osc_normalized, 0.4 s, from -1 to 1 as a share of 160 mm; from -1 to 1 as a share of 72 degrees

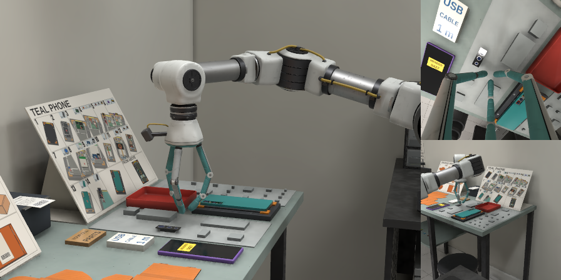R 638 11 45, -1 0 -100, -1 -100 0, 16, tips 0 -16 199, 12 7 198, -12 7 198. Base. Camera 153 1343 476, 30 -93 -19, -95 -30 0

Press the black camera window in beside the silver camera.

[0.083, 0.152, -0.024, -0.001, 0.001, 0.007, 0.67, 0.000, 0.000, 0.000, 0.000, 0.000, 0.000, 0.000, 0.000, 0.000, 0.000, 0.000, 0.000]
